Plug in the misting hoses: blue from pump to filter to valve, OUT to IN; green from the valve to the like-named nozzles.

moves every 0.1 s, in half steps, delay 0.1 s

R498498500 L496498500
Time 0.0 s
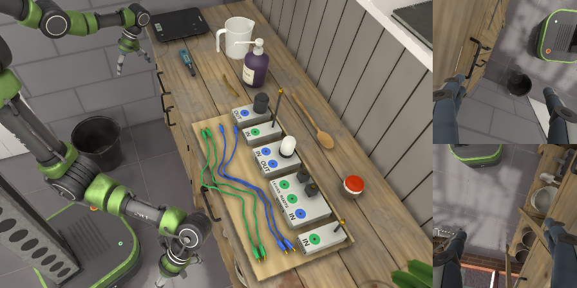C554 R474759318500600500576500565126t500425646i512574647m488574647e407696362 L409759541500600500424500435126t500575645i512426647m488426647e361672500

R498492500 L496492500e504490502
R498480500e502482500 L498480500e504478502
R496466500e500466500 L498464500e504462502
R496458500e500458500 L496458498e504454502
R496464500e500464500 L496464498e504458502
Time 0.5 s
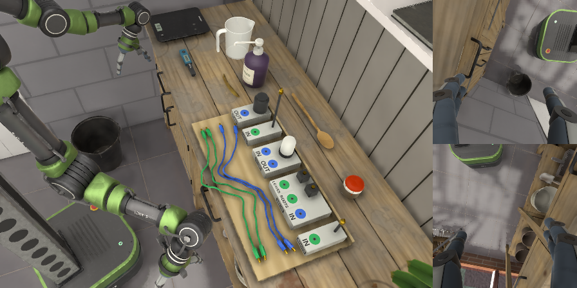C554 R474757318500600500576500565126t500425646i512574647m488574647e408694362 L409756541500600500424500435126t500575645i512426647m488426647e361670500

hold
hold
hold
hold
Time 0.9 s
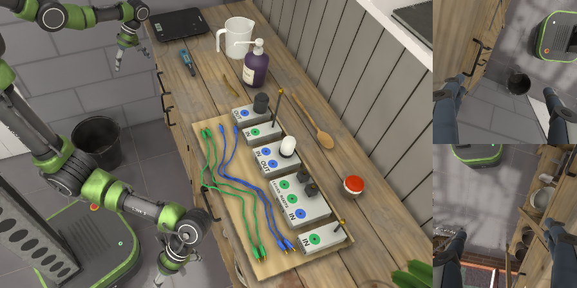C554 R474753318500600500576500565126t500425646i512574647m488574647e407689362 L409752541500600500424500435126t500575645i512426647m488426647e361666500

hold
hold
hold
hold
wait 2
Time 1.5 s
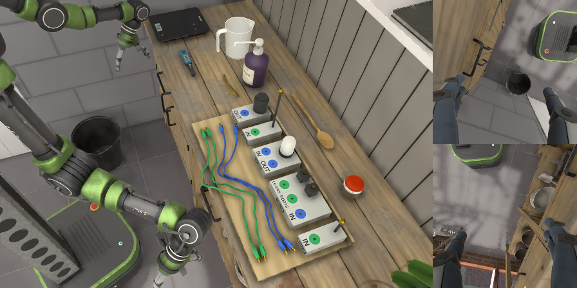C554 R474752318500600500576500565126t500425646i512574647m488574647e407689362 L409752541500600500424500435126t500575645i512426647m488426647e361666500

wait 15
R504500516500500496500t500507500i500493500m500493500 L494500500500502498500t500492500i500508500m500508500
R513504536500498494500t500512500i500488500m500488500 L490504500t500488500i500512500m500512500
R526508565500496490500t500511500i500489500m500489500 L482510503502504496500t500488500i500512500m500512500
R535512591502496486500t500511499i500490499m500490499 L476514503502506494500t500489500i500511500m500511500
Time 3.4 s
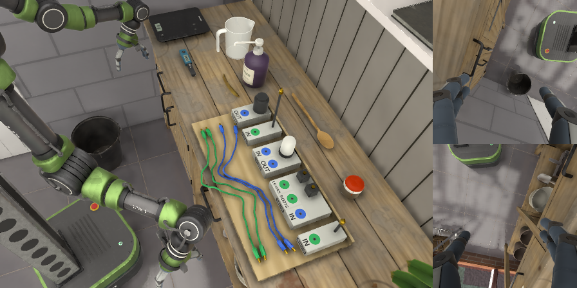C554 R475753321502600500576499566114t500434646i512565647m488565647e407689363 L409753541501600500424501435114t500566646i512435647m488435647e360666500

R538514615503496482500t500511500i500489500m500489500 L472516503502508492500t500489500i500511500m500511500
R536516627503496480500t500511500i500489500m500489500 L470518503504510492500t500489500i500511500m500511500
R530516637505496480500t500512500i500488500m500488500 L468518501504510492500t500489500i500511500m500511500
R524514641507496480500t500501500i500500499m500500499 L468518499504510494500t500497500i500499500m500499500
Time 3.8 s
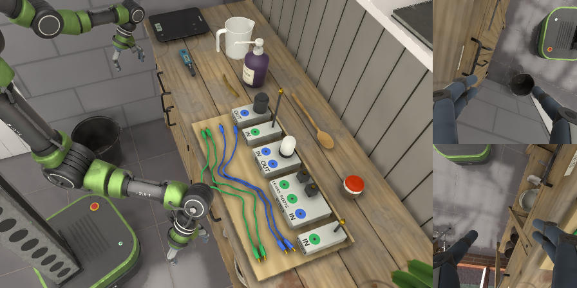C554 R483756341512599501573491567086t500448646i512551647m488551647e404691369 L405756542505600502421505439086t500552646i512449647m488449647e354672496

R516512642507496482500t500510500i500493500m500493500 L466516499504510494500t500491500i500507500m500507500
R506514644510498484500t500503500i500497500m500497500 L466514497504510494500t500498500i500503500m500503500
R498512644510498484500i500495500m500495500 L464514497504510492500t500496500
R488512644512498486500t500507499i500493500m500493500 L464512495504510492500t500498500
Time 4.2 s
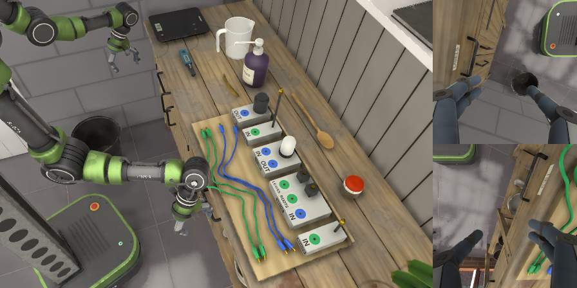C554 R485758364521598505571481568075t500454646i512546647m488546647e400692373 L400758542509600503418509444076t500547646i512453647m488453647e349677493

R478510643512498486500t500520497i500484499m500484499 L462512495504510494500t500484498i500511499m500511499
R468508641514500488500t500505500i500496500m500496500 L460510493504510494500t500499500i500503500m500503500
R458510639514500490500t500495500i500503500m500503500 L460508493504512494500t500492499i500507500m500507500
R452508638514500492500 L458508491504512494500t500507500i500497500m500497500
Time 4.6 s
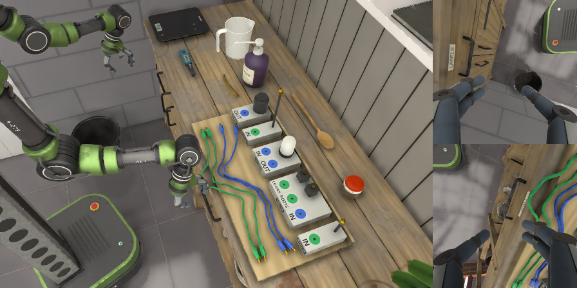C554 R482760387528595510569472567060t500462645i512539646m488539646e394692375 L394760541513599505415513449064t500540646i512459647m488459647e342682488

R442508632514500494500 L458506489504512494500
R434506628514500496500 L458506487504512496500
R424506622514500498500 L456504487504512496500
R416506619514500498500 L456502485504512496500
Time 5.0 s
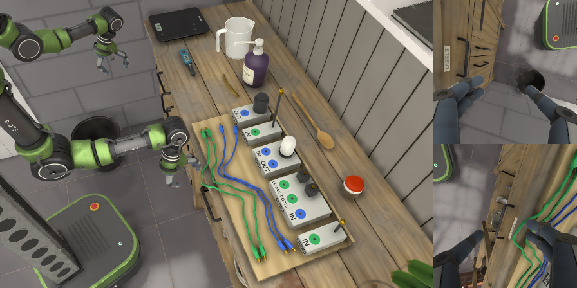C554 R473761408532593517568466565071t500456645i512543647m488543647e388693375 L388761540516599505412517455071t500544645i512457647m488457647e336686483

R405506611512502500500 L456500485504512494500
R399506603512502502500 L453498483504512496500
R395506593510502504500 L455496481504510496500
R396504581510502506500 L457496481506510496500
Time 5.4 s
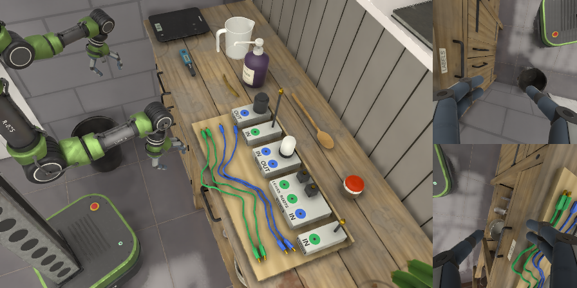C554 R460762424532592521569462562071t500455645i512543647m488543647e384693374 L382761538519598506410519461071t500545645i512457646m488457646e331688479

R410502563 L464496485504508498500
R429502544506500504500 L472496487504508498500
R457500525
hold
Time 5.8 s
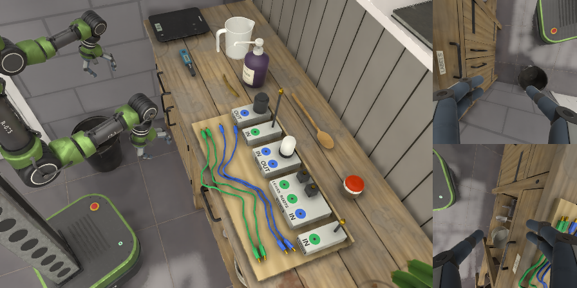C554 R445763435530592524570461560071t500455645i512543647m488543647e380693371 L376761535521598508409522466071t500545645i512457646m488457646e324691473

R490500502502500502500
R496500500 L498498498
hold
hold
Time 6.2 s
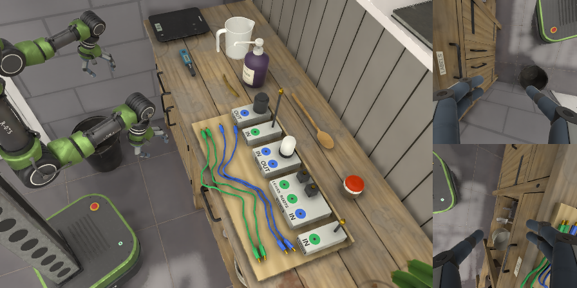C554 R444763435530592525570461560071t500455645i512543647m488543647e380693370 L376761535521598508409522466071t500545645i512457646m488457646e324691472

hold
hold
R498498498 L498498498
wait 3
L498498498 B502495497
B506486491
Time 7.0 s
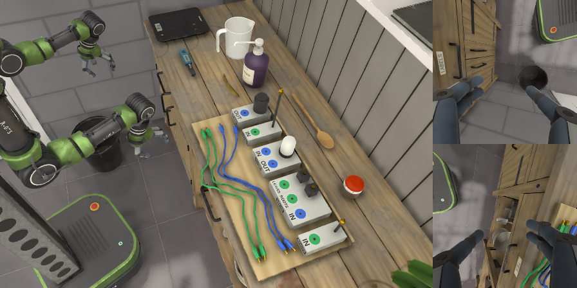C554 R444763435530592525570461560071t500455645i512543647m488543647e381693370 L376761535521598508409522466071t500545645i512457646m488457646e325691472

R502500496 B511476485
B515467480
B518459475
B521451470
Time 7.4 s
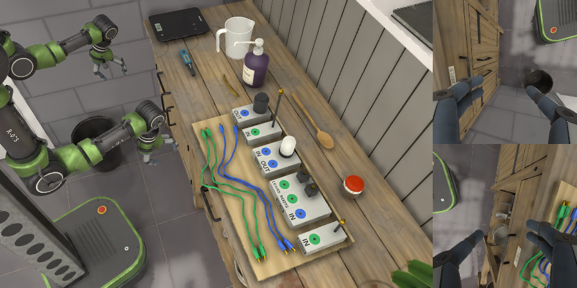C554 R460763421531592523574461555071t500455645i512543647m488543647e392693361 L397761526521598506407522472071t500545645i512457646m488457646e342691465

B523446467
B525442464
B525440463
B525439462
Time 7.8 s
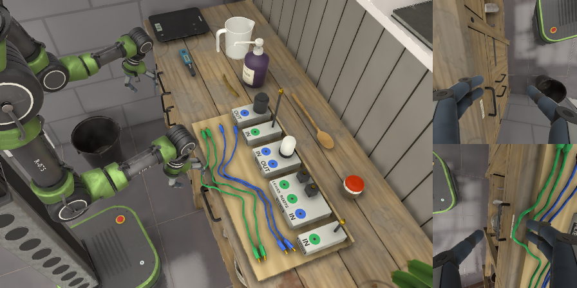C554 R485763395533592519579462547071t500455645i512543647m488543647e411693342 L435761505522598504404522482071t500545645i512457646m488457646e373691451

B525439463
B525442464
B523446466
B521452470
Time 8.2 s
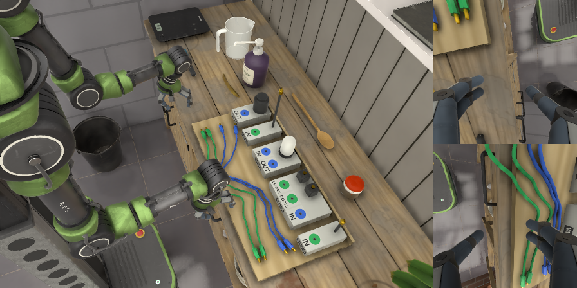C554 R509763365535592516584462538071t500455645i512543647m488543647e429693320 L470761480522598502403522493071t500545645i512457646m488457646e403691434

B518458474
B515467479
B511476485
B506485491
